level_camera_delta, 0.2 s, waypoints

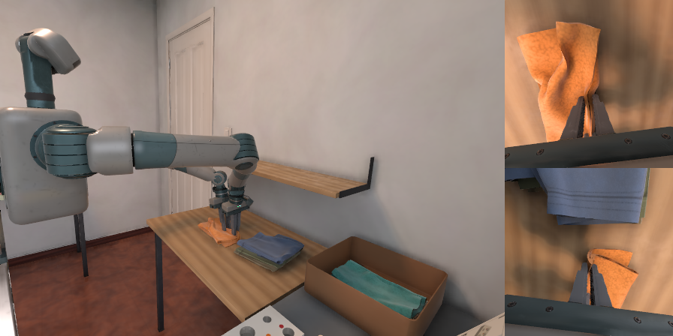R -59 525 1106, 0 99 17, -77 10 -63, 7. L -109 539 1179, 17 98 -9, 77 -8 64, 17. Base. Camera 564, 1 19 98, 100 -4 0

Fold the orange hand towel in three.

R502500499500500499499 L489502512501500502499 B500500500
